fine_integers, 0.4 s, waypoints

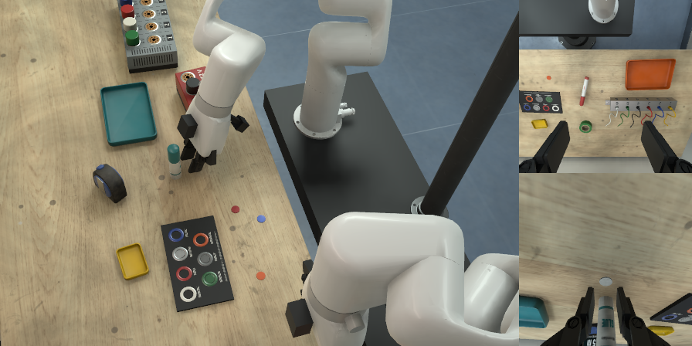R 415 -186 887, 31 8 -95, -24 97 0, 30. L 348 339 1134, 0 0 -100, 0 100 0, 89. Camera 558 590 1948, -21 -54 -82, -96 28 6
41536,-18634,88689,-3406,27946,546,2996,34826,33877,113426,-13,31414,4,8900

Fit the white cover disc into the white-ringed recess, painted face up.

41591,-18581,87764,-3405,27928,572,2998,34829,33886,113418,-12,31416,1,8900
